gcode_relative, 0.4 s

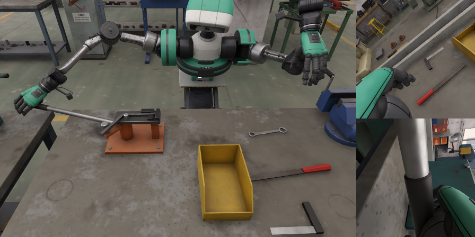R 414 -869 56, -5 -72 -69, 97 -21 15, 29, tips 14 21 125, 21 65 125, 4 65 125, -12 65 122, -28 67 109. L 564 268 327, 1 0 -100, -100 -1 -1, 96, tips 15 12 123, 21 -106 124, 4 -106 125, -13 -107 122, -28 -104 102. Camera 1270 -164 707, -77 1 -64, 1 100 0

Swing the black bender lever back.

T1 G91 G1 X0.3 Y0.1 Z0.0 A0.0 B0.0 C0.0 S14.0
T2 G91 G1 X0.0 Y0.1 Z0.0
